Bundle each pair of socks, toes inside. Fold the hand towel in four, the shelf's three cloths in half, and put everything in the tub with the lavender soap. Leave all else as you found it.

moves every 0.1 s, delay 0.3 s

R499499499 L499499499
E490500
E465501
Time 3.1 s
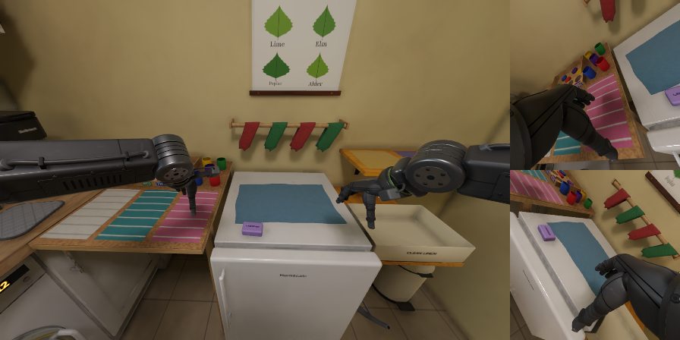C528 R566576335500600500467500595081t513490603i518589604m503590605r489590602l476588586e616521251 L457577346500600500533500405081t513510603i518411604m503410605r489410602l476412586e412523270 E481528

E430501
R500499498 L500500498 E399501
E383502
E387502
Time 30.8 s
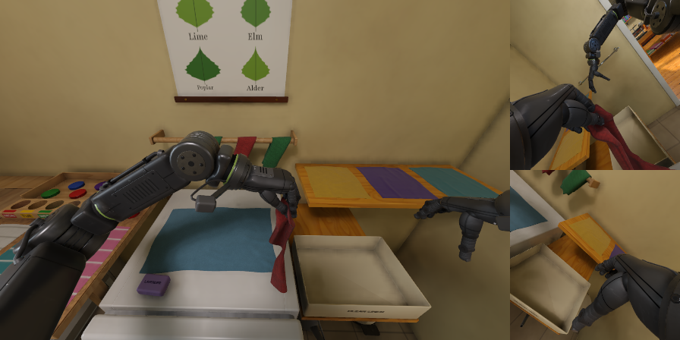C532 R598574308500600500500500600081t513490603i518589604m503590605r489590602l476588586e618520213 L518561310542591500409542500000t514463605i518455606m503460606r490462602l477460592e415568301 E500532

hold
hold
hold
hold
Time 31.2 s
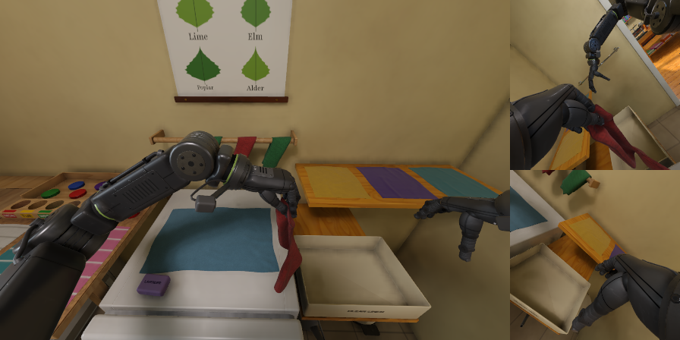C532 R598574308500600500500500600081t513490603i518589604m503590605r489590602l476588586e618520213 L518561310543591500409543500000t514463605i518455606m503460606r490462602l477460592e415568301 E500532

hold
hold
hold
hold
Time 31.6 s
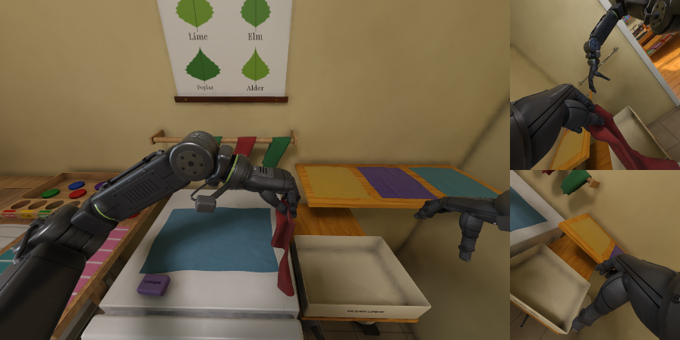C532 R598574308500600500500500600081t513490603i518589604m503590605r489590602l476588586e618520213 L518561310542591500409542500000t514463605i518455606m503460606r490462602l477460592e415568301 E500532

hold
hold
hold
hold
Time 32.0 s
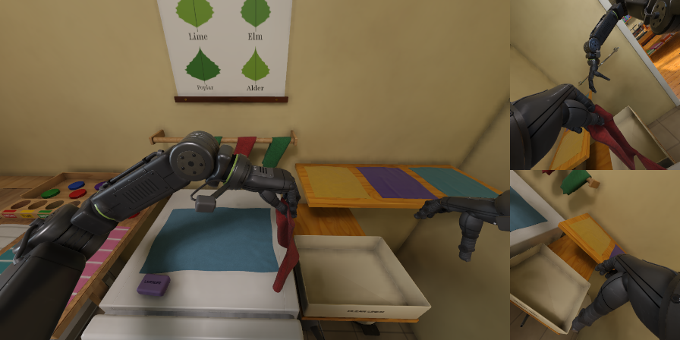C532 R598574308500600500500500600081t513490603i518589604m503590605r489590602l476588586e618520213 L518561310543591500409543500000t514463605i518455606m503460606r490462602l477460592e415568301 E500532

hold
hold
hold
hold
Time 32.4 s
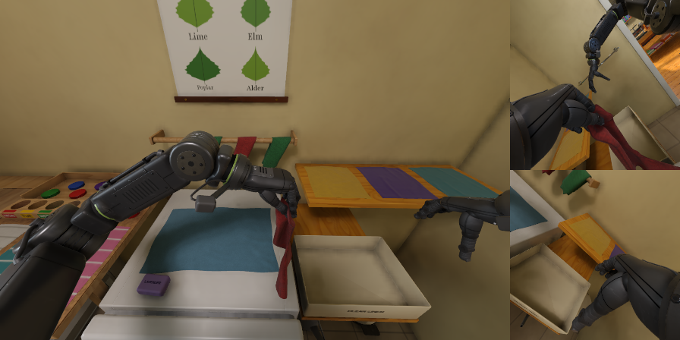C532 R598574308500600500500500600081t513490603i518589604m503590605r489590602l476588586e618520213 L518561310543591500409543500000t514463605i518455606m503460606r490462602l477460592e415568301 E500532

hold
hold
hold
hold
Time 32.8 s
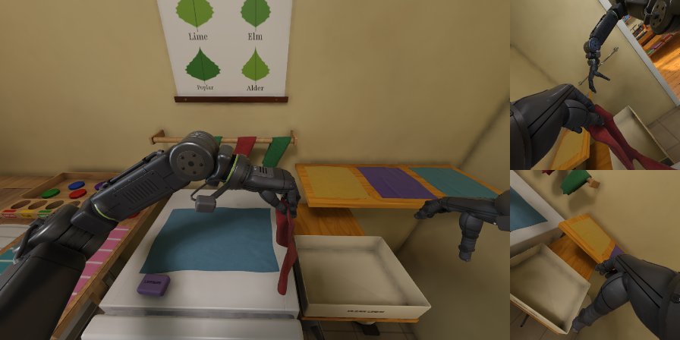C532 R598574308500600500500500600081t513490603i518589604m503590605r489590602l476588586e618520213 L518561310543591500409543500000t514463605i518455606m503460606r490462602l477460592e415568301 E500532

hold
hold
hold
hold
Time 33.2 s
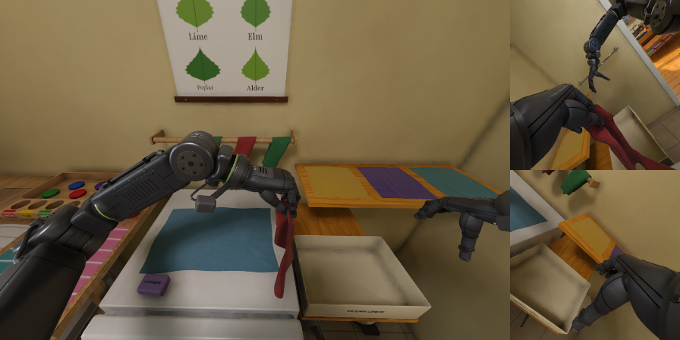C532 R598574308500600500500500600081t513490603i518589604m503590605r489590602l476588586e618520213 L518561310543591500409543500000t514463605i518455606m503460606r490462602l477460592e415568301 E500532

hold
hold
hold
hold
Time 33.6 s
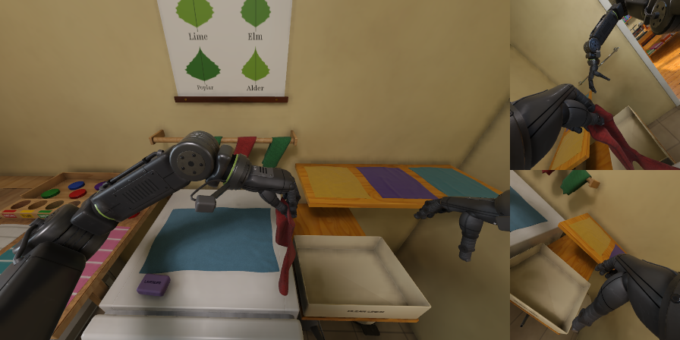C532 R598574308500600500500500600081t513490603i518589604m503590605r489590602l476588586e618520213 L518561310543591500409543500000t514463605i518455606m503460606r490462602l477460592e415568301 E500532

hold
hold
hold
hold
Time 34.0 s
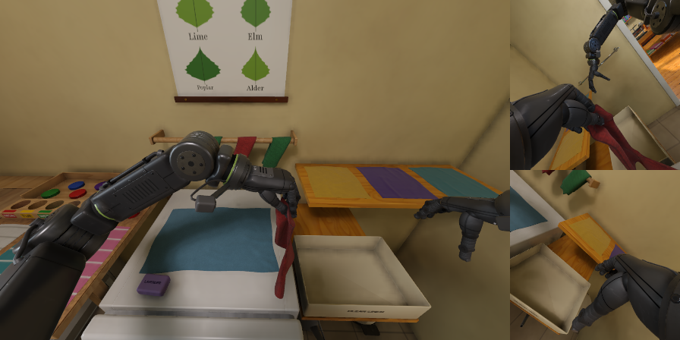C532 R598574308500600500500500600081t513490603i518589604m503590605r489590602l476588586e618520213 L518561310543591500409543500000t514463605i518455606m503460606r490462602l477460592e415568301 E500532

hold
hold
hold
hold
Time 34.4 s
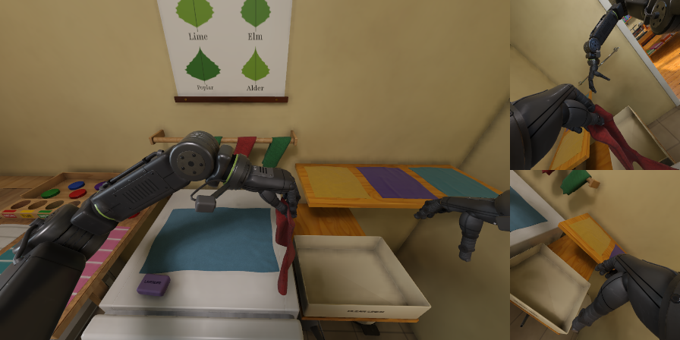C532 R598574308500600500500500600081t513490603i518589604m503590605r489590602l476588586e618520213 L518561310542591500409543500000t514463605i518455606m503460606r490462602l477460592e415568301 E500532

hold
hold
hold
hold
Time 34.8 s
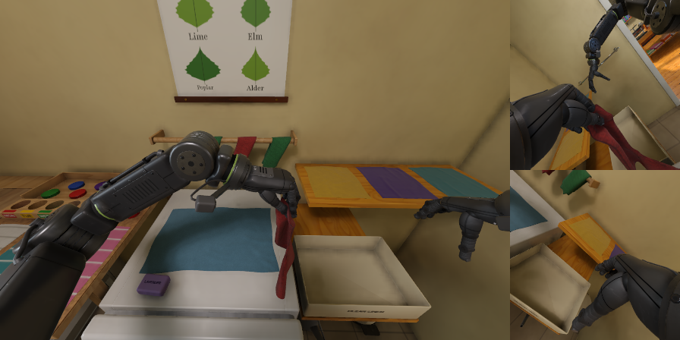C532 R598574308500600500500500600081t513490603i518589604m503590605r489590602l476588586e618520213 L518561310542591500409542500000t514463605i518455606m503460606r490462602l477460592e415568301 E500532

hold
hold
hold
hold
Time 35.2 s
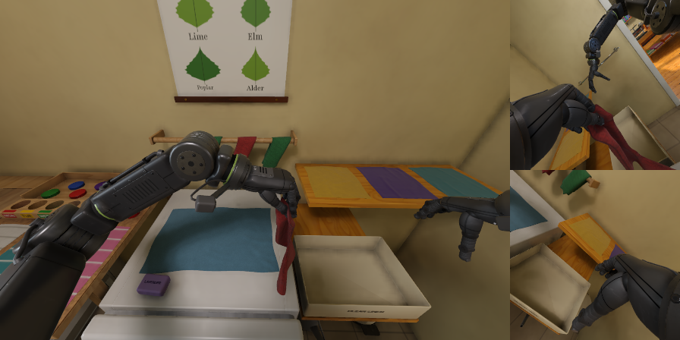C532 R598574308500600500500500600081t513490603i518589604m503590605r489590602l476588586e618520213 L518561310542591500409542500000t514463605i518455606m503460606r490462602l477460592e415568301 E500532

hold
hold
hold
L511505502
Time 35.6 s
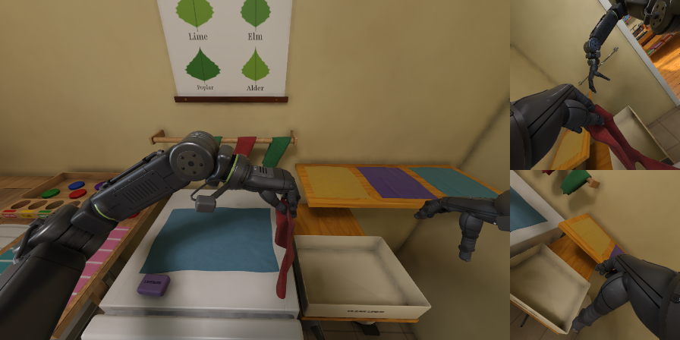C532 R598574308500600500500500600081t513490603i518589604m503590605r489590602l476588586e618520213 L518561310542591500409542500000t514463605i518455606m503460606r490462602l477460592e415568301 E500532

L522511505
L523516506500499501500
L514519504
L496520501
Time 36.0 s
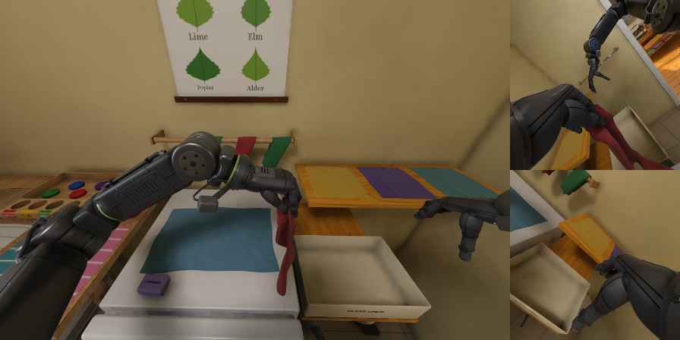C532 R598574308500600500500500600081t513490603i518589604m503590605r489590602l476588586e618520213 L520562311543591500409543500000t514463605i518455606m503460606r490462602l477460592e416568301 E500532

L481522499
L471523499
L468524499
R499499499 L470524499500500499500
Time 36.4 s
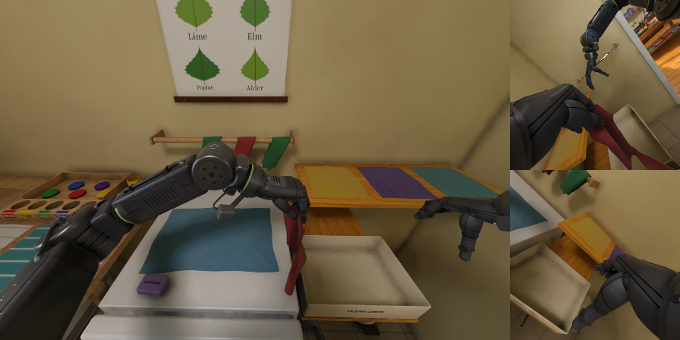C532 R598574308500600500500500600081t513490603i518589604m503590605r489590602l476588586e617520213 L524568312542591500409542499000t514463605i518455606m503460606r490462602l477460592e419570302 E500532

L471524499e473514479
L472523499500500499500e473512478
L471523499
L472522498500501499500
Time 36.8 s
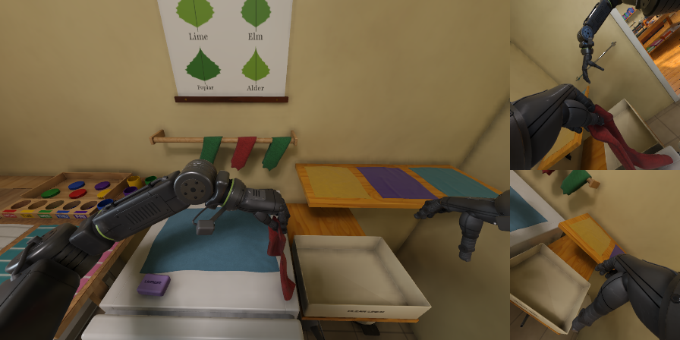C532 R598574308500600500500500600081t513490603i518589604m503590605r489590602l476588586e618520213 L513578312543590500410543499000t514463605i518455606m503460606r490462602l477460592e408578295 E500532

L472523499500501499500
L472523499500500498500
L472523499
L472523499
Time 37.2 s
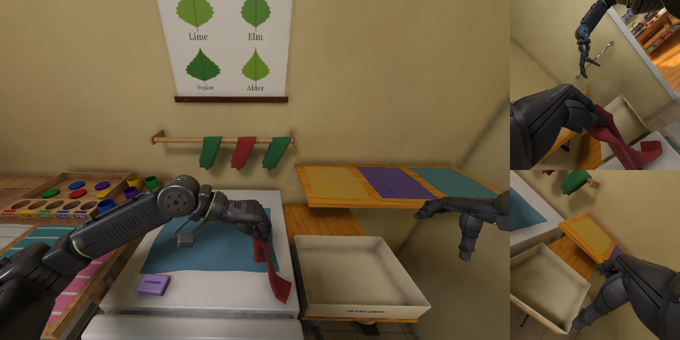C532 R598574308500600500500500600081t513490603i518589604m503590605r489590602l476588586e618520213 L505584312544590500410544499000t514463605i518455606m503460606r490462602l477460592e402581289 E500532

L472523498500500499500
L472523499
L472523499
L473524499500500499500
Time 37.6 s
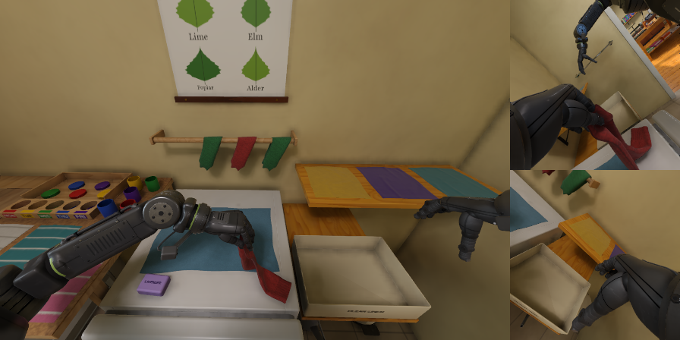C532 R598574308500600500500500600081t513490603i518589604m503590605r489590602l476588586e618520213 L496592312545589500411545499000t514463605i518455606m503460606r490462602l477460592e395584280 E500532

L473524499500500498500
L474525499
L474525499500500498500
L475525499500501498500
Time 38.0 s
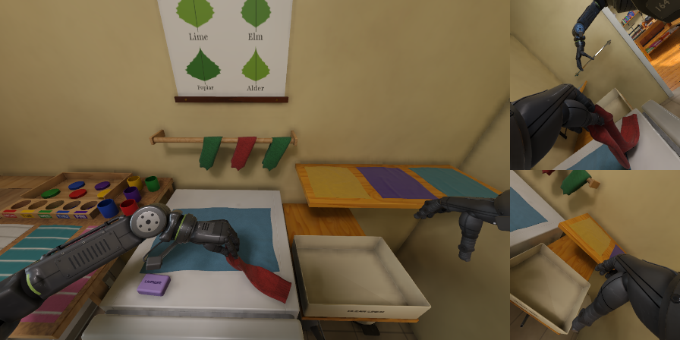C532 R598574308500600500500500600081t513490603i518589604m503590605r489590602l476588586e618520213 L486601312547588500412547499000t514463605i518455606m503460606r490462602l477460592e388587269 E500532

L474525499500500498500
L475525499501500498500e492499482
L475526499501500498500
L475526499500500498500
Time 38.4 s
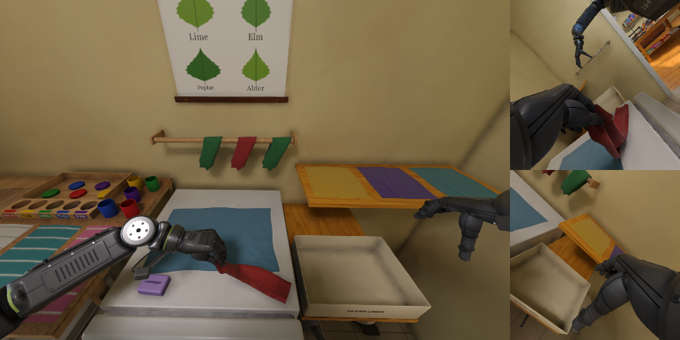C532 R598574308500600500500500600081t513490603i518589604m503590605r489590602l476588586e618520213 L478609312549587500413549499000t514463605i518455606m503460606r490462602l477460592e385588264 E500532

L475526499500500498500
L474526499500500498500
L474525499500500498500
L474525498500500497500
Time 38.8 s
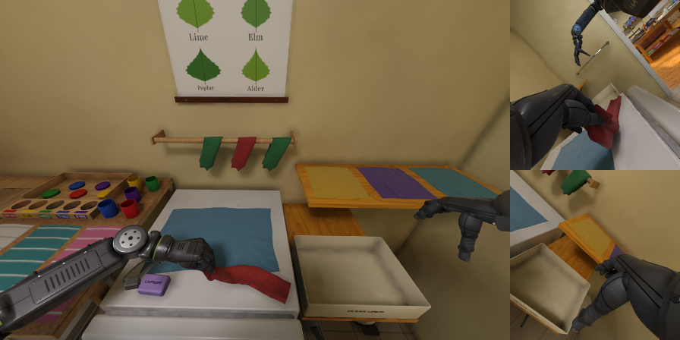C532 R598574308500600500500500600081t513490603i518589604m503590605r489590602l476588586e618520213 L470618312552586501414552499000t514463605i518455606m503460606r490462602l477460592e383588257 E500532

L475525498500500497500
L475526499500500497500
L476524499500500497500
L483517499
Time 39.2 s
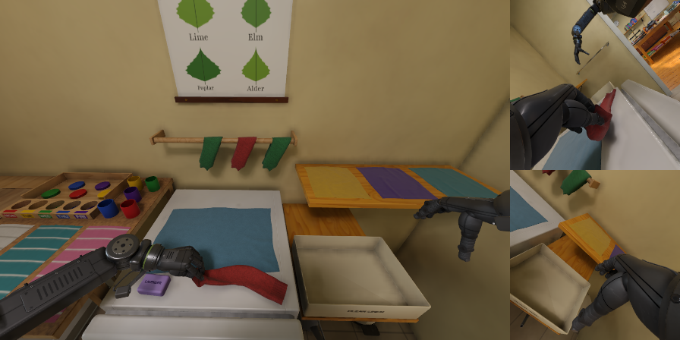C532 R598574308500600500500500600081t513490603i518589604m503590605r489590602l476588586e618520213 L461627312555584501416555499000t514463605i518455606m503460606r490462602l477460592e381590252 E500532

hold
hold
hold
hold
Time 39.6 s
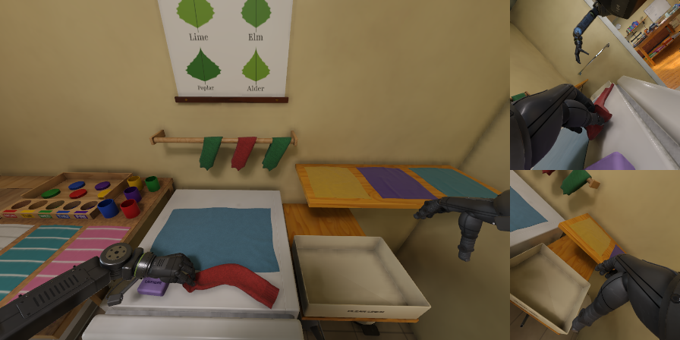C532 R598574308500600500500500600081t513490603i518589604m503590605r489590602l476588586e618520213 L455633312557582501418557499000t514463605i518455606m503460606r490462602l477460592e382591250 E500532

Lt505461476i498524488m502511493r499498500l499498500
Lt501481490i499508496m500499497r499493500l498494501
Lt499509499i500492499m500487500r499482500l498481501
Lt498519500i500486500m501482500r500480500l500480500
Lt498521499i500485499m501483500l501485499
Lt499515499i500490499l501494499
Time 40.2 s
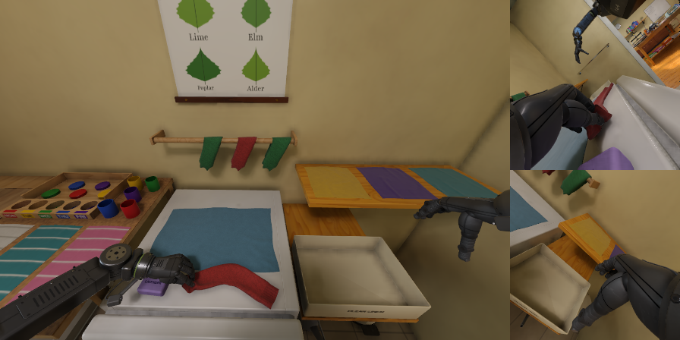C532 R598574308500600500500500600081t513490603i518589604m503590605r489590602l476588586e618520213 L454634312557582500418557499000t514463605i518453606m502458605r489458602l476457592e382591250 E500532

Lt500505499i500497499m500496499l501498499
Li500501500
hold
Lt500500501
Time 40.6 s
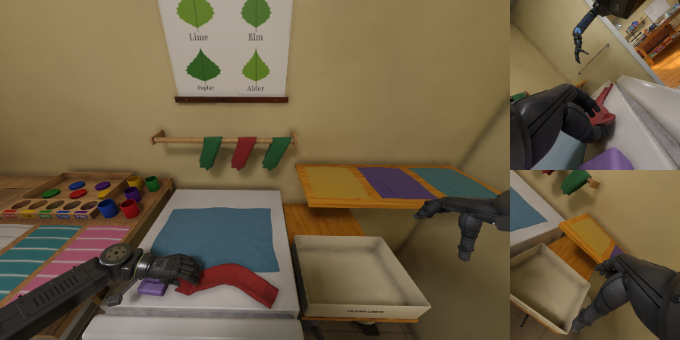C532 R598574308500600500500500600081t513490603i518589604m503590605r489590602l476588586e618520213 L454634312557582500418557499027t512480604i518440605m503441605r489441602l476439592e382592250 E500532

hold
Lt501501501
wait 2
L492496500
L486491500
L482485500500498500500t500501500e491483495
L484481500500496501500
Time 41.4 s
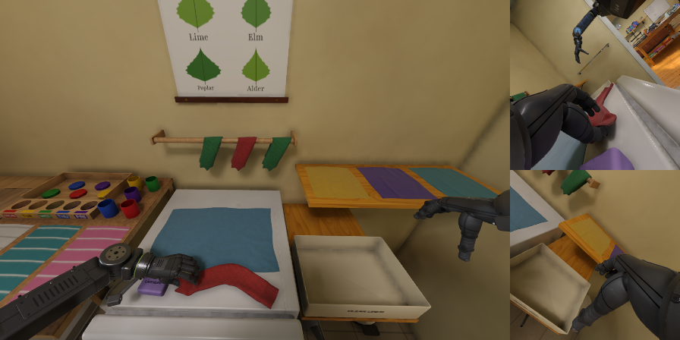C532 R598574308500600500500500600081t513490603i518589604m503590605r489590602l476588586e618520213 L454634312557582500418557499028t513480605i518441605m503440605r489440602l477439591e382591250 E500532

L488476501500494502500t499499500
L492474502500493502500
L496480501
hold
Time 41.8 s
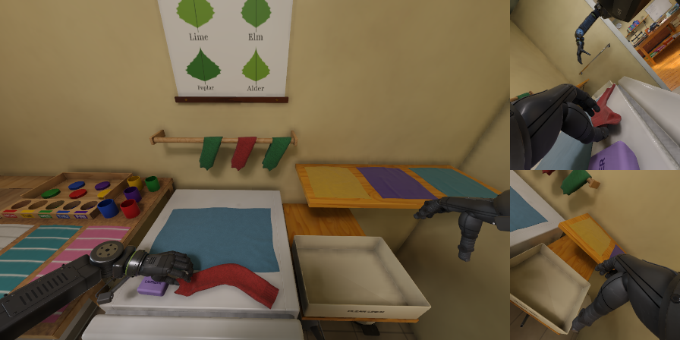C532 R598574308500600500500500600081t513490603i518589604m503590605r489590602l476588586e618520213 L450630312557582501418557498029t513482605i518441605m503440605r489440602l477439591e380587248 E500532

hold
hold
hold
hold
